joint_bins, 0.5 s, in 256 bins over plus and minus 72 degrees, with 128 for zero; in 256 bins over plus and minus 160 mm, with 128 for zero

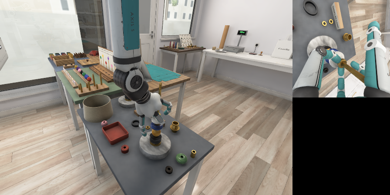R joints -7 55 123 1 -34 72, 571 62 180, 58 7 -81, 36 -92 18, 29, tips 0 -15 130, 100 -32 140, 21 29 140, -11 14 131, -88 -29 145. Torso joints 850. Base. Camera 241 -292 528, 53 71 -48, 81 -58 4

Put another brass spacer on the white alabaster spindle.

128 128 128 128 128 128 51 128 125 129 128 128 128 129 129 129 126 133 130 128 128 128 128 128 128 128
